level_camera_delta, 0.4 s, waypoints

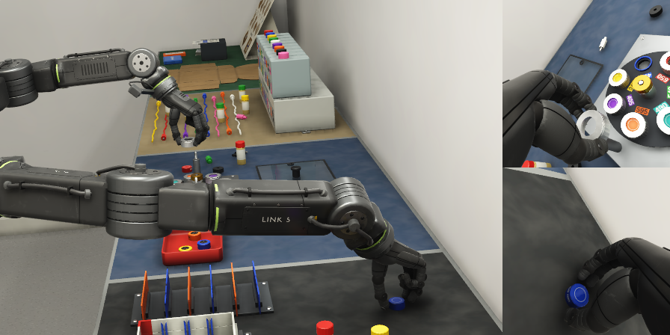R 184 589 1179, 0 100 0, 86 0 51, 34, tips 13 16 104, 20 63 105, 6 63 105, -9 34 55, -18 32 49. L -177 490 1838, 0 100 0, -96 0 29, 29, tips 13 -18 104, 21 -58 105, 4 -59 105, -9 -36 47, -18 -35 43. Base. Camera 604, -2 29 96, 100 7 0

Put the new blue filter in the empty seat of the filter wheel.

R500500500500500500490t500505500i500495500m500495500r500500500l500500500 L500500500500500500485t502481495i498509498m501508497r500500500l500500500 B500500500
